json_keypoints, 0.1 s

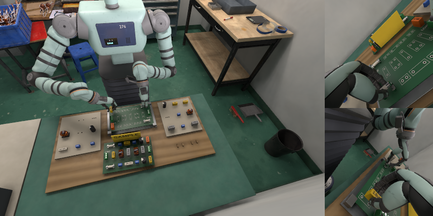R 354 -104 73, 2 2 -100, -1 100 2, 9, tips 13 29 104, 20 50 105, 5 50 105. L 354 82 62, 0 -1 -100, -100 -9 0, 7, tips 12 -29 104, 20 -48 105, 5 -49 105. Base. Camera 897 32 757, -57 17 -80, 23 97 5
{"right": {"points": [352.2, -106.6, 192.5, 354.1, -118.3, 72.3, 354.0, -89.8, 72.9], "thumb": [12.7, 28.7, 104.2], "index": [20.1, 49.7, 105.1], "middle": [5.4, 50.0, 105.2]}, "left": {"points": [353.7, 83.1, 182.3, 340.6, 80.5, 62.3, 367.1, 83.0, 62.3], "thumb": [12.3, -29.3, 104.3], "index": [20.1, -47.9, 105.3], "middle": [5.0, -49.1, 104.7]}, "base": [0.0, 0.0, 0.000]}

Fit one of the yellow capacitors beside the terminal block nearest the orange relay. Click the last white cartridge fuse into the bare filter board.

{"right": {"points": [352.1, -107.2, 190.1, 354.0, -114.6, 69.9, 353.9, -94.6, 70.4], "thumb": [13.7, 38.2, 101.2], "index": [19.1, 44.3, 103.3], "middle": [4.9, 45.5, 103.4]}, "left": {"points": [354.2, 83.2, 182.1, 344.2, 80.7, 62.1, 364.1, 82.6, 62.1], "thumb": [12.7, -35.9, 102.8], "index": [19.6, -44.2, 104.1], "middle": [4.9, -47.0, 103.7]}, "base": [0.0, -0.1, 0.000]}
